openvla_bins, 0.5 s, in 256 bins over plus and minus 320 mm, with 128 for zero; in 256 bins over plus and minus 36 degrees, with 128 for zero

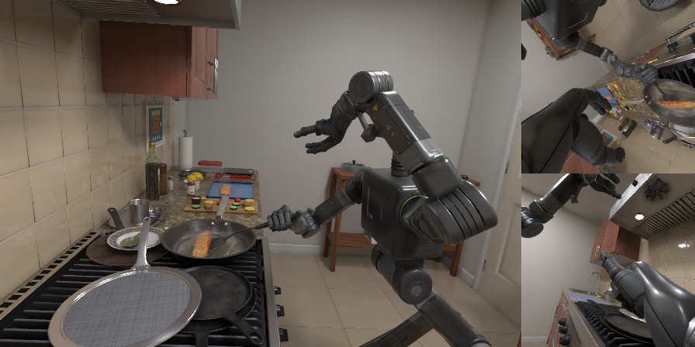R 86 189 951, 7 58 -81, -28 -77 -58, 0, tips 65 95 80, 23 46 56, 5 41 54, -12 40 51, -28 41 56. L 118 -85 837, -87 26 42, -49 -35 -80, 66, tips 15 -6 124, 24 -88 125, 6 -87 126, -10 -40 66, -22 -39 60. Base. Camera 1417, 6 -97 -22

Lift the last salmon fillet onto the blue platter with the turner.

128 128 128 128 128 128 0 128 128 128 128 128 128 128 128 128 128 128 128 128 128 128 128 128 128 128 130 127 177 128 128 128 128 128 128 128 128 128 128 128 128 128 128 128 128 128 128
